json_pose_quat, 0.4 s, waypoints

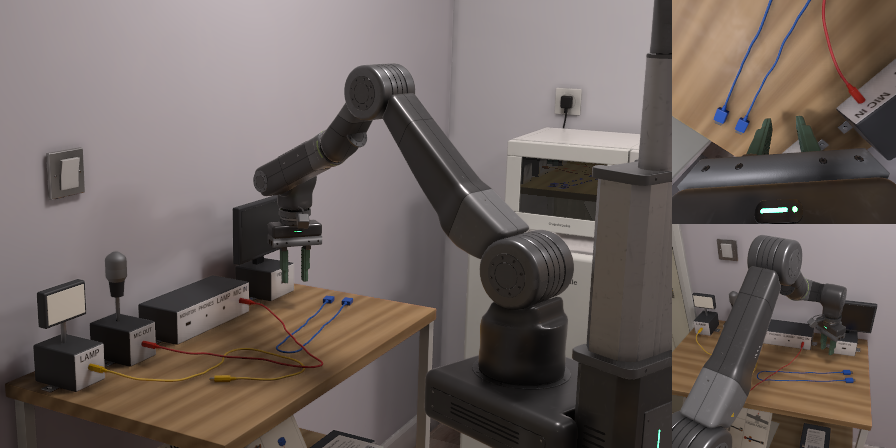R 702 17 76, 0 0 -100, 33 95 0, 34. Base. Camera -969 1213 667, 77 -60 -22, -61 -79 1
{"arm": {"position": [0.702, 0.017, 0.076], "rotation": [0.002, -0.166, -0.986, -0.001], "gripper": 0.034}, "base": [0.000, 0.000, 0.000]}

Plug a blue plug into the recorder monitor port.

{"arm": {"position": [0.699, -0.060, 0.078], "rotation": [0.001, -0.400, -0.917, 0.000]}}
